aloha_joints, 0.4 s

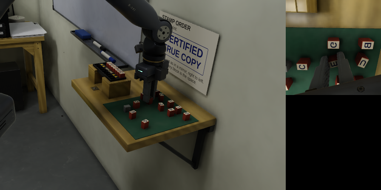R joints 58 56 72 0 52 -113, 342 -451 855, 0 0 -100, 81 -58 0, 17. Torso joints 528. Base. Camera -500 -464 1304, 88 3 -47, 9 -99 9
[1.013, 0.982, 1.256, 0.002, 0.903, -1.966, 0.15, 0.528, 0.000, 0.000, 0.000]

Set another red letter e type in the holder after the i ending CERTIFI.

[1.007, 0.937, 1.258, 0.002, 0.947, -1.951, 0.00, 0.528, 0.000, 0.000, 0.000]
